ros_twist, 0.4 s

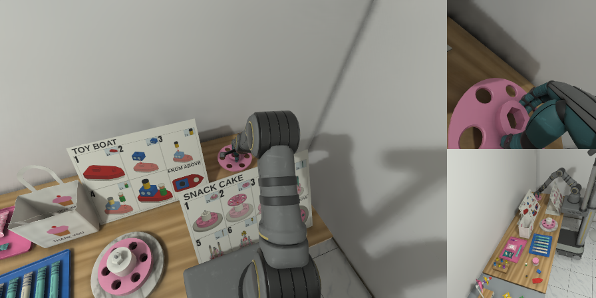R 568 -115 57, 1 0 -100, 97 -25 1, 44, tips 12 11 104, 18 69 105, 3 66 105. Base. Camera 14 133 776, 63 -22 -75, -33 -94 0

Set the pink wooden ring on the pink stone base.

twist: {linear: {x: 0.001, y: 0.001, z: 0.232}, angular: {x: -0.06, y: -0.28, z: 0.05}}
gripper: {position: 0.029}
thumb: {thumb_x: 0.000, thumb_y: 0.000, thumb_z: 0.000}
index: {index_x: 0.000, index_y: 0.000, index_z: 0.000}
middle: {middle_x: 0.000, middle_y: 0.000, middle_z: 0.000}
cmd_vel: {linear: {x: 0.000, y: 0.000}, angular: {z: 0.000}}
